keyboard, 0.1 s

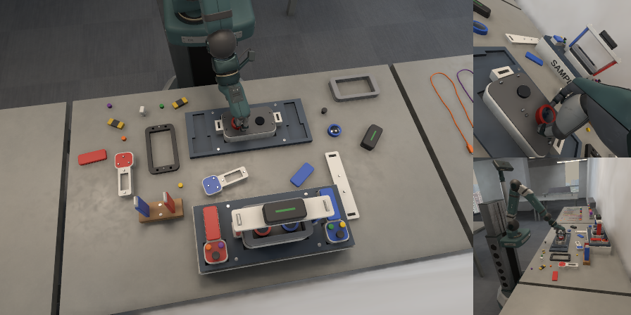R 27 756 437, -2 100 -3, 35 -2 -94, 27, tips 15 17 125, 15 72 125, 6 44 63. Base. Camera 826, 3 92 39, 100 -3 0

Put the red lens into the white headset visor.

> r2 z8 thumb 0 1 0 middle 0 1 3
